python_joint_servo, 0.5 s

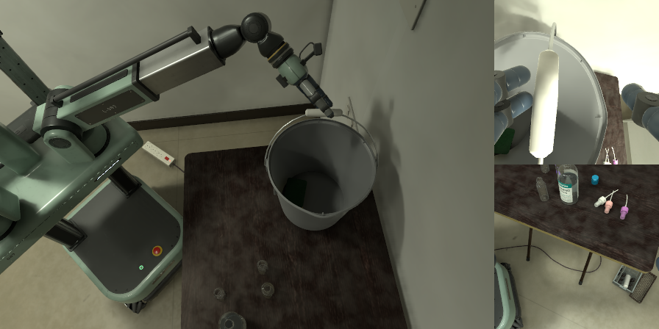R joints 27 107 207 52 -106 7, 649 -263 335, 26 72 -64, 95 -32 3, 126, tips 0 -75 146, 12 74 147, -12 74 147. L joints 47 111 182 41 -70 98, 635 585 390, 84 0 -54, 44 -58 69, 72, tips 0 45 145, 12 -44 147, -12 -44 147. Torso joints 547. Camera 862 130 1066, -36 30 -89, 75 66 -8
right.servo_j([0.466, 1.871, 0.207, 0.913, -1.850, 0.128])
right.gripper.move(0.126)
right.move_thumb(0.000, -0.075, 0.146)
right.move_index(0.012, 0.074, 0.147)
right.move_middle(-0.012, 0.074, 0.147)
left.servo_j([0.829, 1.937, 0.182, 0.717, -1.222, 1.705])
left.gripper.move(0.072)
left.move_thumb(0.000, 0.045, 0.145)
left.move_index(0.012, -0.044, 0.147)
left.move_middle(-0.012, -0.044, 0.147)
torso.move(0.547)

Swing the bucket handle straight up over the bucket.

left.servo_j([0.629, 2.027, 0.195, 0.370, -1.235, 1.815])
left.move_thumb(0.000, 0.045, 0.146)
left.move_middle(-0.012, -0.042, 0.147)
